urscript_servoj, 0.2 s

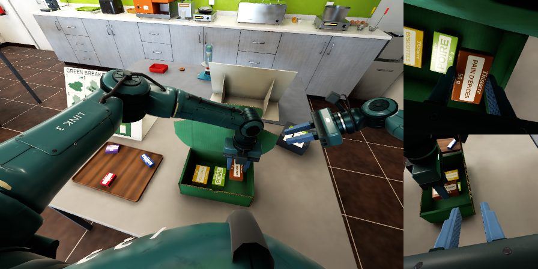R joints 72 51 -81 77 132 -63 -82, 535 -183 217, 4 80 -60, 100 -1 5, 30. L joints 86 3 -111 75 91 -69 74, 461 -35 104, 0 1 -100, 2 -100 -1, 45. Torso joints 491. Base. Head 12 45. Camera 109 16 601, 69 15 -71, 21 -98 0
servoj([1.2597, 0.8930, -1.4136, 1.3401, 2.3107, -1.1049, -1.4314]) # right
rq_move(185) # right
servoj([1.5070, 0.0503, -1.9300, 1.3161, 1.5969, -1.2092, 1.2959]) # left
rq_move(152) # left
set_torso([0.491])
set_base([0.000, 0.000, 0.0000])
set_head([0.2105, 0.7861])

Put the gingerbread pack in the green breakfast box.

servoj([1.2547, 0.8920, -1.4137, 1.3381, 2.3113, -1.1024, -1.4366]) # right
servoj([1.4008, -0.0069, -1.9849, 1.1958, 1.5447, -1.1236, 1.2515]) # left
rq_move(162) # left
set_torso([0.493])
set_base([0.000, 0.000, 0.0001])
set_head([0.2079, 0.7836])
